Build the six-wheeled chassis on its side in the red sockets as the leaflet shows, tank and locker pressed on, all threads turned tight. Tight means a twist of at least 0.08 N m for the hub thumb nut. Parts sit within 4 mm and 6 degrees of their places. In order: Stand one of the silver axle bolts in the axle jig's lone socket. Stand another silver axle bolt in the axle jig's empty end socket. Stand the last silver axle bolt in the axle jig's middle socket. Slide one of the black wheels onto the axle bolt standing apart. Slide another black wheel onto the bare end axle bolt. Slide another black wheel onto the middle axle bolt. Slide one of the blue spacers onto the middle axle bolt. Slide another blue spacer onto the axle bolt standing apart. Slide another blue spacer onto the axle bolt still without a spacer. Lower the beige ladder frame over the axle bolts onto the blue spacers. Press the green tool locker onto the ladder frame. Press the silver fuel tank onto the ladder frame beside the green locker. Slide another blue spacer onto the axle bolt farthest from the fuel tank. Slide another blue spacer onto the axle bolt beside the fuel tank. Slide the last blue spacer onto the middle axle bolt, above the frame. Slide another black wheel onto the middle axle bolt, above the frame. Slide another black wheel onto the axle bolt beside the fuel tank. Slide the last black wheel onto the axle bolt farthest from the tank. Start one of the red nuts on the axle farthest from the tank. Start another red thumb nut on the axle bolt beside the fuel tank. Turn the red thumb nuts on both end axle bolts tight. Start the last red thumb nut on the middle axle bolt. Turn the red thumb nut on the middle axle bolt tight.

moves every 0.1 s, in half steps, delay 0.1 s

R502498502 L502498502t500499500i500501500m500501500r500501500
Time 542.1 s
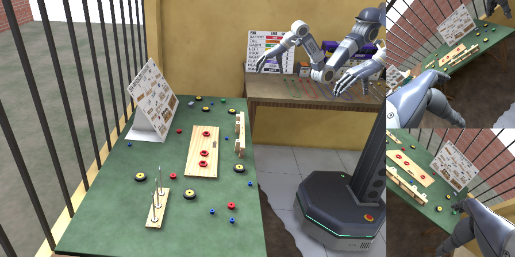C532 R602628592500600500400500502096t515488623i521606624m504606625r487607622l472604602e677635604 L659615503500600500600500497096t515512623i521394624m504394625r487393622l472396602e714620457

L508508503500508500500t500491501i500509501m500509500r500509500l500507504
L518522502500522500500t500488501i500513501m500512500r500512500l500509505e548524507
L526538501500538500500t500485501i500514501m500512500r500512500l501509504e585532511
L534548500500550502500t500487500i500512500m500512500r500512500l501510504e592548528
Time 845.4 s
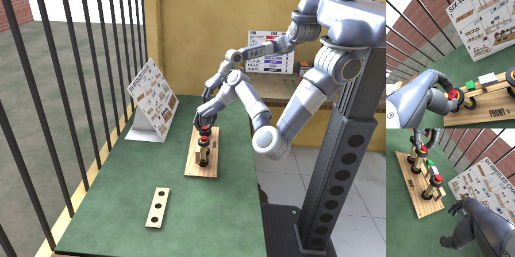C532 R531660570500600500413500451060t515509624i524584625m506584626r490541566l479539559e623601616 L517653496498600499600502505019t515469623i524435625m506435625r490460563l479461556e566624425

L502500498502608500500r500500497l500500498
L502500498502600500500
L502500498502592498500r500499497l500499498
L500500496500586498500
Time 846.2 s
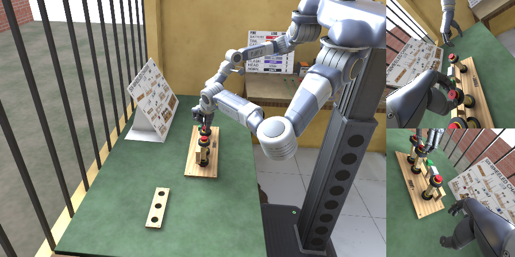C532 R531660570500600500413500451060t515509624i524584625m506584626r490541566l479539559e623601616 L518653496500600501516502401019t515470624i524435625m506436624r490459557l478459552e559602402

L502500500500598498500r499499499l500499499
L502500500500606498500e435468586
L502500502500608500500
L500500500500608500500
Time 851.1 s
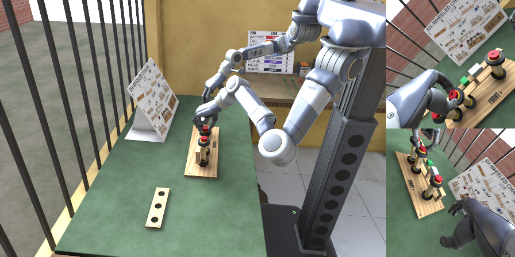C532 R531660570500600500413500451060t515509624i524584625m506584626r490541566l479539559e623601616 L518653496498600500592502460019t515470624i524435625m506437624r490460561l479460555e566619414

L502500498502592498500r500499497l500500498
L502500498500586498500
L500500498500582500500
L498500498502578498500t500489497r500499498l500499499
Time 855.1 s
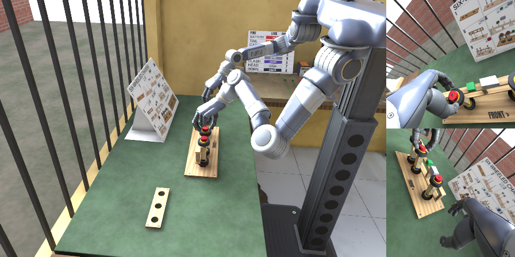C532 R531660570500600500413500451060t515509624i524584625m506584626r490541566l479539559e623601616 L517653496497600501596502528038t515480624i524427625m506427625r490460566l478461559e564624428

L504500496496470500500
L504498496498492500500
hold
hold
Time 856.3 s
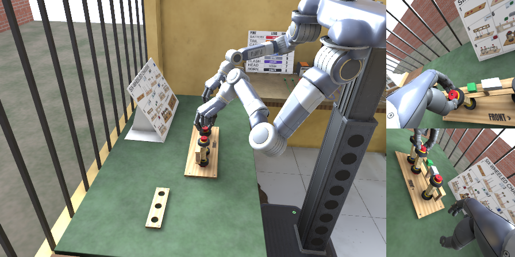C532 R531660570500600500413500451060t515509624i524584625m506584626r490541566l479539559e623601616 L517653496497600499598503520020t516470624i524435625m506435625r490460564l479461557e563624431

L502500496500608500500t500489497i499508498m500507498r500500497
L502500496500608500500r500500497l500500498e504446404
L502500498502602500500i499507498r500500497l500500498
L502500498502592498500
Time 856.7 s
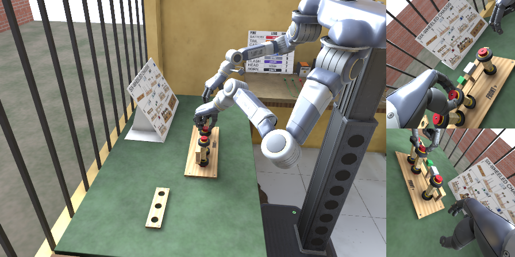C532 R531660569500600500413500451060t515509624i524584625m506584626r490541566l479539559e623601616 L518653496498600500582502443019t516470624i524436625m507436625r490460560l479461555e567617409

L502500498500586498500r500499497l500499498
L500500496500582498500
L498500498502578498500
L498500500502580500500t499488497r500499499l500499499
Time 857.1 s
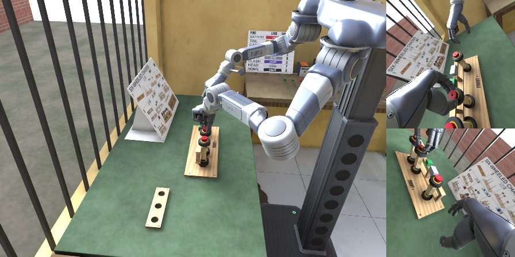C532 R531660570500600500413500451060t515509624i524584625m506584626r490541566l479539559e623601616 L518653496499600501530501405019t516470624i523436625m507436625r490459557l479460552e560601400

L500500500502586500500
L502500500500590498500
L502500500500600498500i500506499r499499499l500499499
L502500500500608500500e436470594
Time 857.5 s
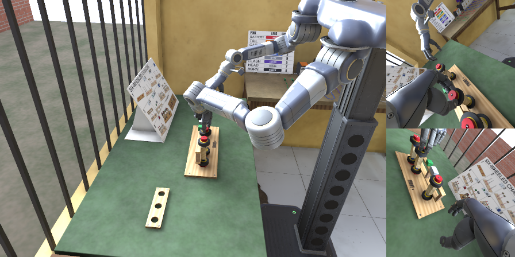C532 R531660570500600500413500451060t515509624i524584625m506584626r490541566l479539559e623601616 L517653496500600502465502406019t515470624i523436625m507436625r490458557l478459552e552598408

L502500500498610500500
L502500500498604500500
L502498500500584498500e466472595
L502498500500560500500
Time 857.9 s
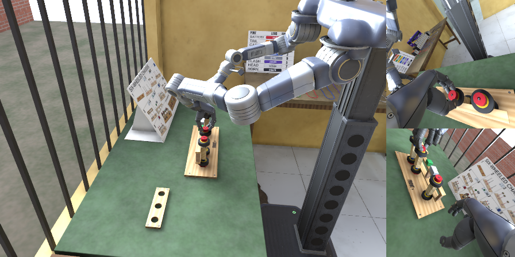C532 R531660570500600500413500451060t515509624i524584625m506584626r490541566l479539559e623601616 L517653496502600501408503460019t514470624i524437625m507436625r490458556l478458551e540592429

L502498498498530500500
L502498496498508500500
hold
hold
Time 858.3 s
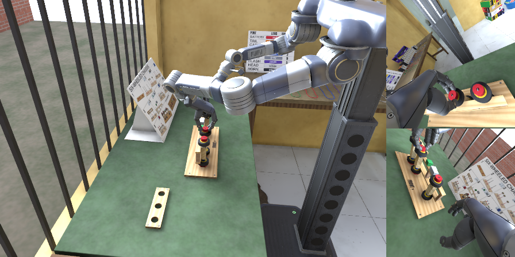C532 R531660570500600500413500451060t515509624i524584625m506584626r490541566l479539559e623601616 L517653496503600500402503479019t514470624i524437625m507436625r490458556l478458551e538589438

Lt501492498i499503499m499504499r500499500
L504498500500496502500t500498500i500501500m500501500r500499500
L504498498500476502500t500501500i500499500m500499500r500501500
L502498496500448500500t500502500i500498500m501498500r500501500
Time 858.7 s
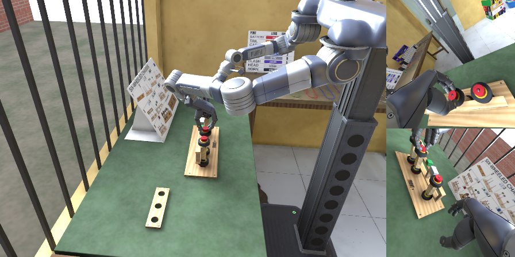C532 R531660570500600500413500451060t515509624i524584625m506584626r490541566l479539559e624601616 L517653496502600500403502475021t514472624i524436626m506436625r490457556l478458551e538589438

L502498496502420500500t500503500i500496500m500496500e527522418
L502500496502400500500t501505500i500494500m500495500r500500501l500500501
L502500496502392500500t501507500i500492500m500493500r500500503l500502504e555532397
L502498498502392500500t501505500m500495500r500501503l501503504
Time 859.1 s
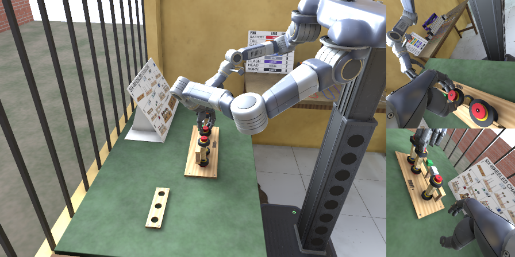C532 R531660570500600500413500451060t515509624i524584625m506584626r490541566l479539559e623601616 L517653496501600501438502422030t514476624i524431626m507431625r490458557l478458551e544595421

L504498498502400500500r500501506l501501503
L504498500502408500500r500501505e544506440
L504498500500414500500i499500500r500500504l500500502e540514460
L502500498500420500500r500500502e542534480
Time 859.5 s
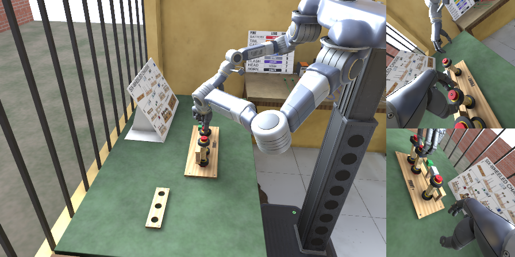C532 R531660570500600500413500451060t515509624i524584625m506584626r490541566l479539559e623601616 L518653496500600502508502400038t515480624i524426626m507427625r490460563l478460555e556599404

L504500500500422500500r500500502l500500502
L504500500500418500500r500500502
L502500500500414502500l501500502
L500500500500410502500
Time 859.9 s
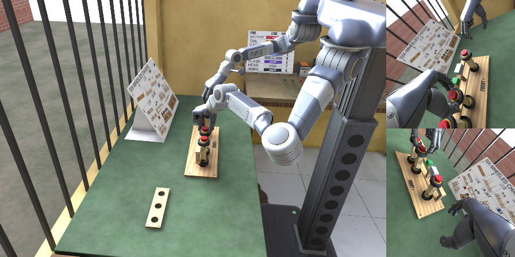C532 R531660570500600500413500451060t515509624i524584625m506584626r490541566l479539559e623601616 L518653496499600502565502424038t515480624i523426626m507427625r490460566l478460558e564607402

L500500500500400500500
L500500498498392500500l500501501e496558594
L502502498498390500500
L502502498498396500500e471520606
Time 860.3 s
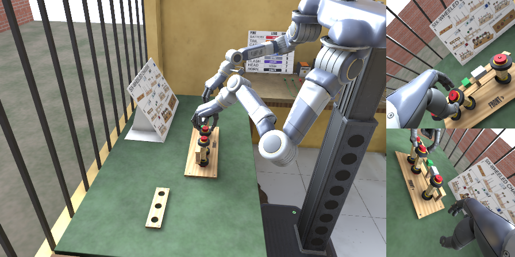C532 R531660570500600500413500451060t515509624i524584625m506584626r490541566l479539559e623601616 L517653496497600501600503491038t515480624i523426626m507427625r490460566l479461559e567621417

L504502498496414500500
L504500496496440500500
L504502496498470500500
hold
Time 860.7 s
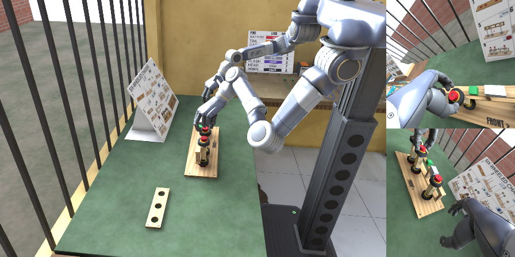C532 R531660570500600500413500451060t515509624i524584625m506584626r490541566l479539559e623601616 L517653496497600499589503546038t515480624i523426626m507427625r490460566l478461559e563624435

hold
hold
L502498500t500494500i500506500m500506500
L502496500t500488500i500512500m500512500
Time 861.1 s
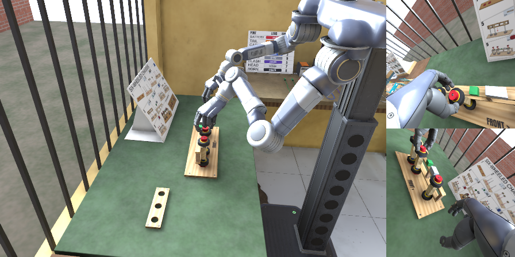C532 R531660570500600500413500451060t515509624i524584625m506584626r490541566l479539559e623601616 L518653496497600499588503547038t515480624i523426626m507427625r490460566l478461559e563624436

L502498498t500491500i500509500m500509500
L502500496500504500500t500495499i500503499m500502499r500500499
L502500496500524500500t501491497i500503498m499503498r500500497l501499498
L502500498500552498500t501486496i499506498m499505497e511498449
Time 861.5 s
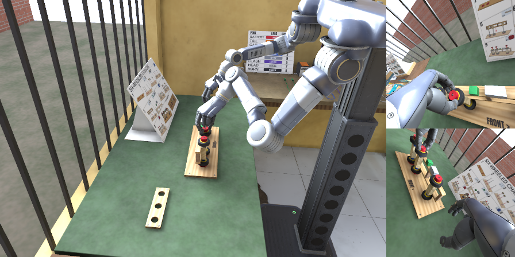C532 R531660570500600500413500451060t515509624i524584625m506584626r490541566l479539559e623601616 L518653496497600499590503543022t515471624i524435625m507435625r490460566l478461559e563624436

L502500496500580498500t501488497m500506498r500500497l501499497
L500500496500600500500t500489497r500500497e526484400
L502500496502608500500i499507498l500500498e519464395
L502500496502608500500r500500497l500500498
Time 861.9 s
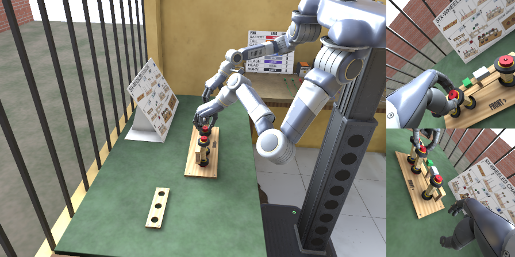C532 R531660570500600500413500451060t515509624i524584625m506584626r490541566l479539559e623601616 L518653496498600500598502480019t516470624i523435625m506436625r490459562l479460556e567623420

L502500498502602500500l500500498
L502500498500596498500
L502500498500590498500r500499497l500499498
L500500498502584498500
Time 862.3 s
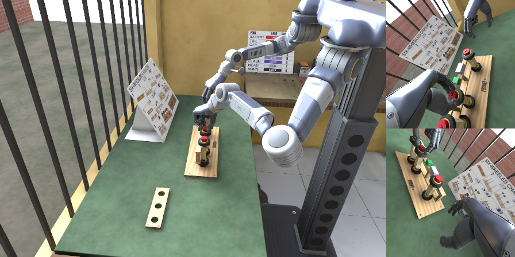C532 R531660570500600500413500451060t515509624i524584625m506584626r490541566l479539559e623601616 L518653496499600501556501417019t515470624i523435625m507436625r490460559l479460554e565609403

L498500498502580500500
L500500498502582500500i499506499r500499499l500499498
L502500500500588498500
L500500500500594498500
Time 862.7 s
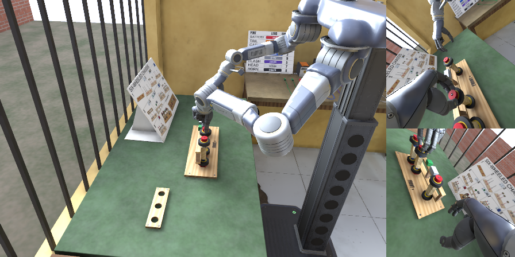C532 R531660570500600500413500451060t515509624i524584625m506584626r490541566l479539559e623601616 L518653496500600502496502400019t515470624i523435625m507436625r490458557l478458551e557600403

L500500500500602498500r499499499e440476578
L502500500500608500500
L502500500500610500500
L504500500498600500500e455464606
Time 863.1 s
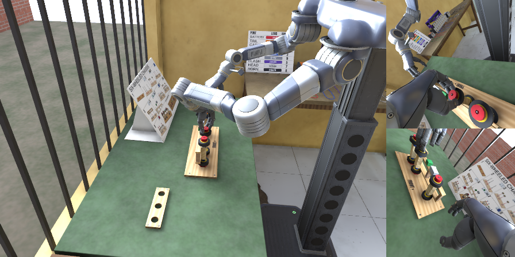C532 R531660570500600500413500451060t515509624i524584625m506584626r490541566l479539559e623601616 L517653496501600502426502432019t515470624i523435625m507436625r490457556l478458551e545596419

L504498500498580500500
L502498498498554500500
L502498498500524500500
L502498498500506500500
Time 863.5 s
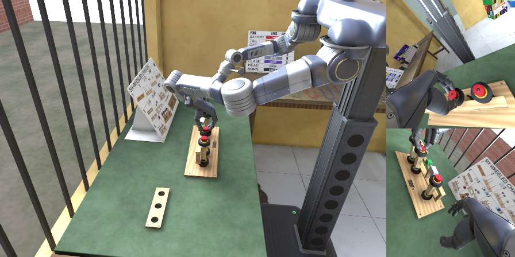C532 R531660570500600500413500451060t515509624i524584625m506584626r490541566l479539559e623601616 L517653496503600500402503478019t515470624i523435625m507436625r490457556l478458551e538590437

hold
hold
hold
Lt499490497i500505498m500504498
L502498498500496500500t500496499i500502499m500502499
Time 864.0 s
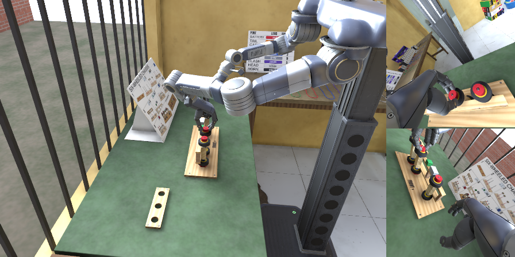C532 R531660570500600500413500451060t515509624i524584625m506584626r490541566l479539559e624601616 L517653496503600500402503479019t515470624i523435625m507436625r490457556l478458551e538590438

L502498496500474500500t500501500i500499500m500499500
L502498496500448500500t500502500i499498500m500498500e511510447
L502498496500420502500t501503500i499497500m500497500
L504498496500400502500t501503500i500496500m500496500
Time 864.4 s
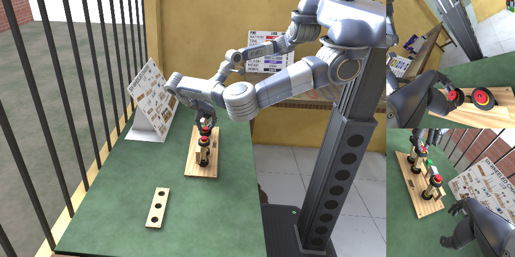C532 R531660570500600500413500451060t515509624i524584625m506584626r490541566l479539559e624601616 L517653496502600500412502452024t515472624i523434625m507434625r490457556l478458551e539591432

L504498496502392500500t500507500i500493500m500494500r500500503l500501503e557536397
L502498496502392500500m500495500r500501504
L502500498502400500500i500497500r500502507l501502506e556520423
L502500500502408502500m500498500l501501503
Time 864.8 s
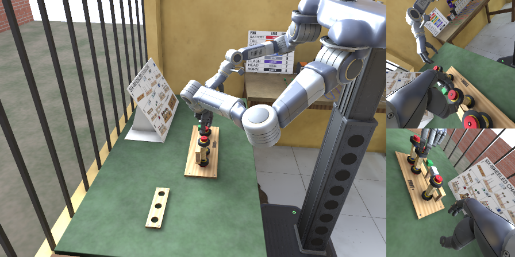C532 R531660569500600500413500451060t515509624i524584625m506584626r490541566l479539559e624601616 L517653496501600501474501403036t515479624i523427625m507428625r490458559l478459553e551598411

L504498500502414502500r500499503l500500503
L504498500502418500500r500500502l500500502e544534478
L504500500500418498500r500500502
L502500500500416500500r500501502e535556514
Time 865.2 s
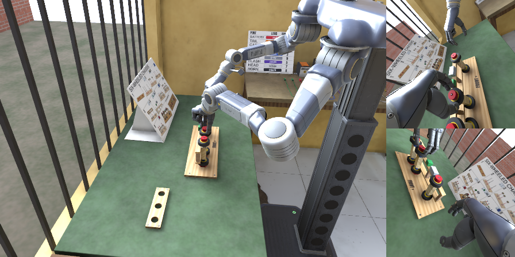C532 R531660570500600500413500451060t515509624i524584625m506584626r490541566l479539559e623601616 L518653496499600502539502408038t515479624i523427625m507426625r490459564l478460558e561602401

L502500500500414502500l501500501
L500498500500408502500
L500500498498400500500
L500502498498392500500l500501501e492550594
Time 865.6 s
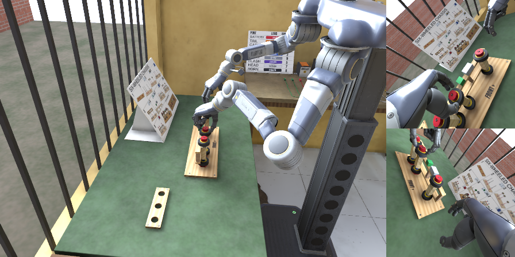C532 R531660569500600500413500451060t515509624i524584625m506584626r490541566l479539559e623601616 L518653496498600502588503453038t515479624i523427625m507426625r490460566l479460559e568616408

L502502498498388500500
L502502498498396500500e471516604
L504502498498418500500
L504500496496442500500
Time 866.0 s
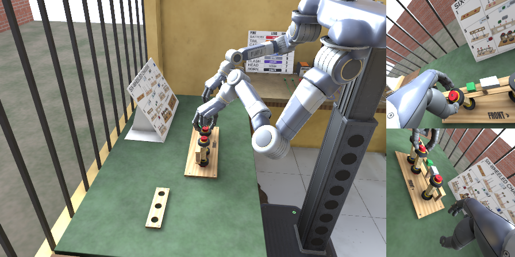C532 R531660570500600500413500451060t515509624i524584625m506584626r490541566l479539559e623601616 L517653496497600501595503530038t515480624i523427625m507426625r490460566l478461560e565625429

L504500496496472500500
hold
L502500496500500500500
hold
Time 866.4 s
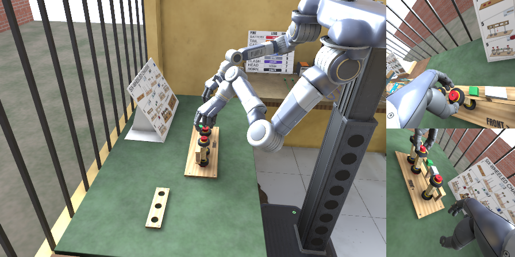C532 R531660570500600500413500451060t515509624i524584625m506584626r490541566l479539559e623601616 L518653496497600498588503547038t515480624i523427625m507426625r490460566l478461560e563625437

Lt500494500i500506500m500506500
L502498500t500489500i500511500m500511500
Lt500489500i500511500m500511500
Lt500498500i500501500m500501500
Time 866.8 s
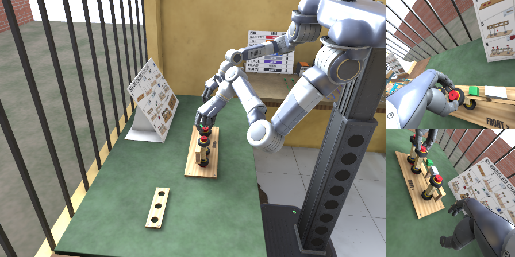C532 R531660570500600500413500451060t515509624i524584625m506584626r490541566l479539559e623601616 L518653496497600499588503547023t515472624i523434625m507434625r490460566l478461560e563625437

L502502496500508500500t501492498i500502499m499502499r500500498l501499498
L502502496500532498500t501485495i499506497m499505497r500500497
L500500498500558498500t501485495m499507497l501499497e514498441
L500500496500582500500t501486496i499509498m500507498r500500497
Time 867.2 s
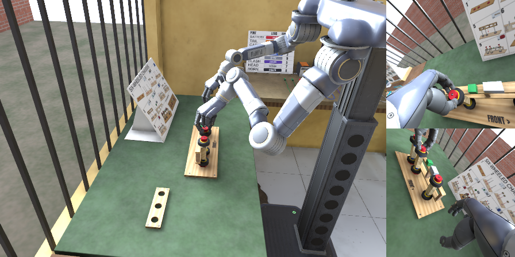C532 R531660570500600500413500451060t515509624i524584625m506584626r490541566l479539559e623601616 L518653496498600499595502531019t515469624i524435625m506436624r490460564l479460558e564625434

L502500496500596500500m500507498r500500497l500500498e526484404
L504500498502602500500l500500498
L502500498502602500500r500500497l500500498e503452408
L502500498500602498500
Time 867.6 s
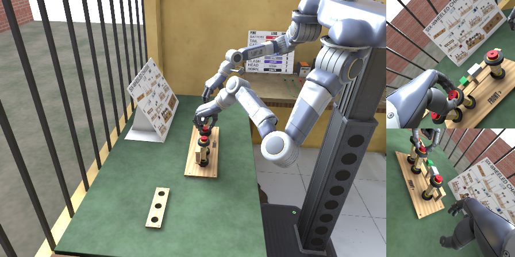C532 R531660570500600500413500451060t515509624i524584625m506584626r490541566l479539559e623601616 L518653496498600500591502459019t515470624i524436625m506436625r490460561l479460555e569621415

L502502496500598498500r500499497l500499498
L500502496502590498500
L498500496502584498500
L500500498502582500500t500486496m500506498r500499498l500499498
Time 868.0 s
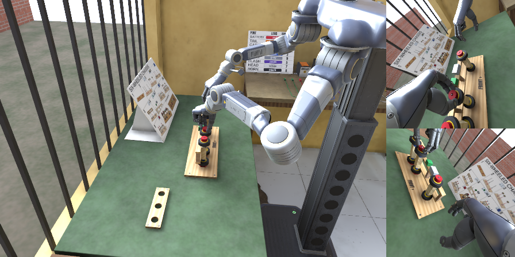C532 R531660570500600500413500451060t515509624i524584625m506584626r490541566l479539559e623601616 L518653496499600501541501409019t516470624i524436625m506436624r490459558l478459553e563606401

L500500500502582500500
L500500500500580498500
L502500500500570498500
L504500500500554500500t496486495m500504498r500499500
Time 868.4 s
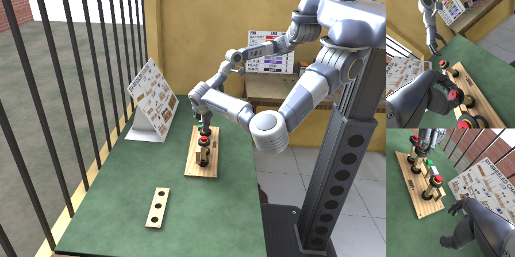C532 R531660570500600500413500451060t515509624i524584625m506584626r490541566l479539559e623601616 L517653496500600502483502402018t519469624i524435625m506437624r490458556l478458551e555600406

L504498500500530500500
Lt494486495m501503499
hold
hold
Lt493486496i499510497
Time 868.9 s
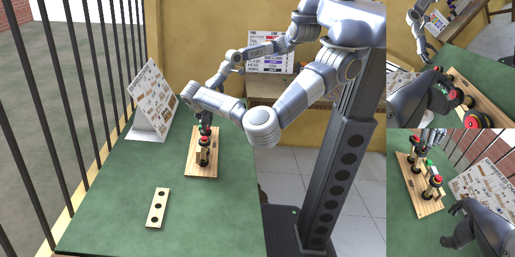C532 R531660570500600500413500451060t515509624i524584625m506584626r490541566l479539559e623601616 L517653496501600502465502406018t519469624i524435626m506437624r490457556l478458551e551599411

hold
L502500498500510500500
L502500498500522500500e484490518
L502500498500526500500t493486495
L502500498500528500500
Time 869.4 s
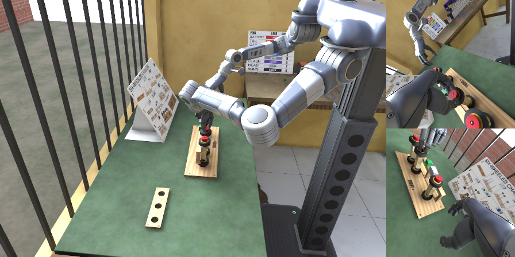C532 R531660570500600500413500451060t515509624i524584625m506584626r490541566l479539559e623601616 L517653496501600502458502409018t518469624i524435625m506438624r490457556l478458551e550599412

L502498498500520500500
hold
hold
Lt501488497
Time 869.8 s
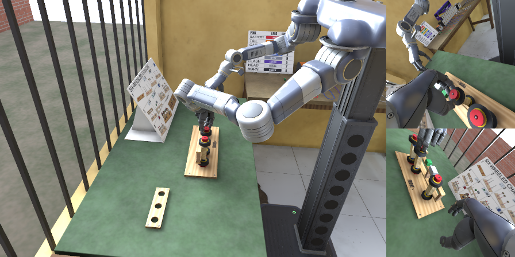C532 R531660570500600500413500451060t515509624i524584625m506584626r490541566l479539559e623601616 L517653496502600502446503416016t511468623i524435625m506439624r490457556l478458551e547598416

Lt501490497i498509497m500501499
Lt500496499i499503499m500501500
Lt500501500i500499500m500499500
L502496498t500502500i500498500m500498500
L502492498t500503500i500497500m500496500
